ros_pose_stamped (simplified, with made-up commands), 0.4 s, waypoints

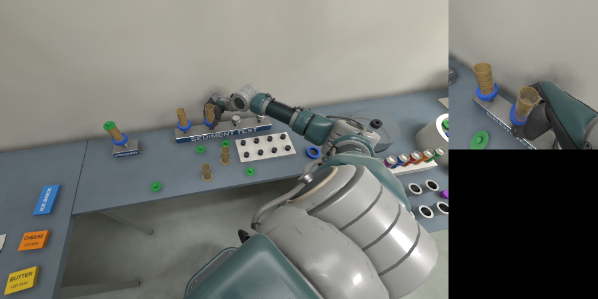R 567 -335 95, 12 42 -90, 97 -26 0, 49, tips 15 10 125, 24 73 126, 6 75 126, -10 40 66, -22 39 60. Base. Head -38 58. Camera 108 -49 709, 42 -33 -85, -62 -78 0
pose: {position: {x: 0.5673, y: -0.3346, z: 0.0949}, orientation: {x: -0.773, y: -0.595, z: -0.178, w: 0.133}}
gripper: {position: 0.0494}
thumb: {thumb_x: 0.0148, thumb_y: 0.0097, thumb_z: 0.1246}
index: {index_x: 0.0242, index_y: 0.0733, index_z: 0.1257}
middle: {middle_x: 0.0064, middle_y: 0.0749, middle_z: 0.1264}
ring: {ring_x: -0.0096, ring_y: 0.0404, ring_z: 0.0658}
little: {little_x: -0.0217, little_y: 0.0394, little_z: 0.0599}
base: {forward: 0.0000, left: 0.0000, turn_left: 0.000}
head: {pan: -0.669, tilt: 1.004}

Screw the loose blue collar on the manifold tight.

pose: {position: {x: 0.5649, y: -0.3364, z: 0.0939}, orientation: {x: -0.906, y: -0.359, z: -0.207, w: 0.081}}
gripper: {position: 0.0317}
thumb: {thumb_x: 0.0157, thumb_y: 0.0275, thumb_z: 0.1224}
index: {index_x: 0.0234, index_y: 0.0650, index_z: 0.1238}
middle: {middle_x: 0.0065, middle_y: 0.0658, middle_z: 0.1228}
ring: {ring_x: -0.0096, ring_y: 0.0404, ring_z: 0.0628}
little: {little_x: -0.0207, little_y: 0.0394, little_z: 0.0579}
base: {forward: -0.0001, left: 0.0001, turn_left: 0.000}
head: {pan: -0.659, tilt: 0.998}
